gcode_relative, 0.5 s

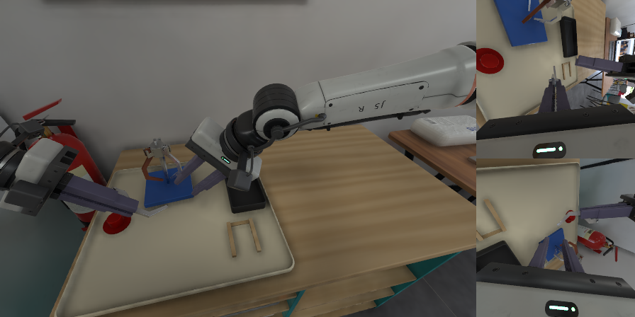R 468 63 156, 27 59 -76, 21 73 65, 34. L 420 177 152, 6 -70 -71, 6 -71 71, 5. Base. Camera 155 -10 472, 77 -9 -63, -12 -99 0

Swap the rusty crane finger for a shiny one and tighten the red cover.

T1 G91 G1 X60.0 Y85.7 Z-17.7 A-35.5 B-26.9 C40.2 S34.2
T2 G91 G1 X22.1 Y92.8 Z-7.9 A0.0 B0.0 C0.0 S0.0
